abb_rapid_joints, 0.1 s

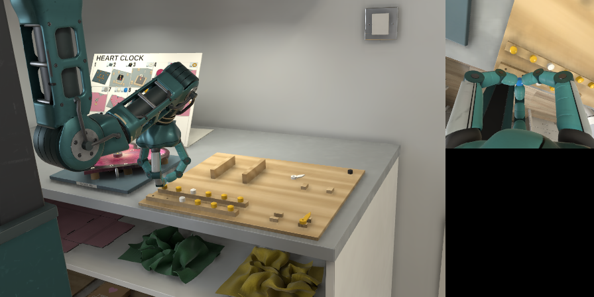R joints 5 -10 118 42 -107 98, 317 48 909, 0 0 -100, -1 -100 0, 10, tips 0 -13 136, 11 6 136, -11 7 136. Torso joints 800. Base. Camera -411 -641 1314, 77 55 -32, 56 -82 -7
MoveAbsJ [5.5,-9.5,117.6,42.1,-106.9,98.0], vmax, fine, tool0;
g_MoveTo 9.6;
Set_thumb [0.0,-13.4,135.7];
Set_index [11.1,6.4,136.3];
Set_middle [-11.3,6.5,136.1];
Set_torso [800.2];
Set_base [0.0,0.0,0.0];

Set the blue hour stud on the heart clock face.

MoveAbsJ [-4.9,-3.6,116.4,41.7,-105.2,107.4], vmax, fine, tool0;
g_MoveTo 0.0;
Set_thumb [0.0,-12.2,134.9];
Set_index [7.8,4.8,134.2];
Set_middle [-8.7,4.7,134.2];
Set_base [0.1,0.0,0.0];
